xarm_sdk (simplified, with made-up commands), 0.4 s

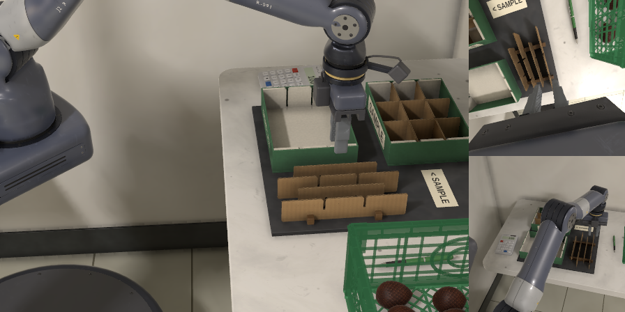R 365 -520 916, -1 1 -100, -61 -79 0, 24. Camera -468 -1176 1659, 54 59 -59, 72 -69 -2
arm.set_servo_cartesian([365.5, -520.5, 916.4, -180.0, 0.9, -37.7])
arm.set_gripper_position(184)

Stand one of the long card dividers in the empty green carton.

arm.set_servo_cartesian([378.0, -525.3, 863.2, -179.7, 0.3, -39.6])
